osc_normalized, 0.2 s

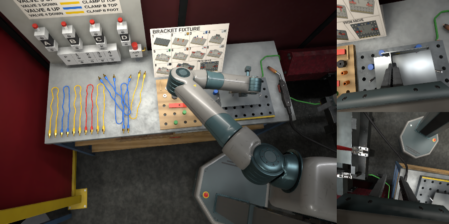R 487 -182 160, 0 0 -100, -34 94 0, 46. L 515 275 70, 30 11 -95, 33 -94 0, 3. Base. Camera -40 532 1199, 29 6 -96, 24 -97 2

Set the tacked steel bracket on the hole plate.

[0.000, 0.000, 0.000, 0.000, 0.000, 0.000, 0.28, 0.005, 0.017, -0.014, 0.000, 0.000, 0.000, 1.00, 0.000, 0.000, 0.000]
